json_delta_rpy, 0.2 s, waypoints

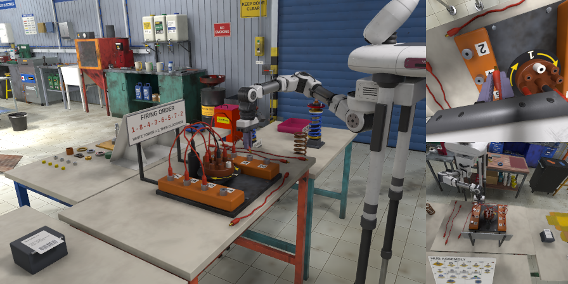R 615 289 164, -4 4 -100, -10 99 4, 16. Base. Camera -292 1429 662, 67 -68 -31, -72 -69 -4

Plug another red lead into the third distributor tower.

{"arm": {"position": {"x": 4.7, "y": 85.4, "z": 13.0}, "rotation": {"roll": 2.1, "pitch": -17.4, "yaw": 0.6}, "grip": 0.00}, "base": {"forward": 0.3, "left": 0.7, "turn_left": 0.0}}
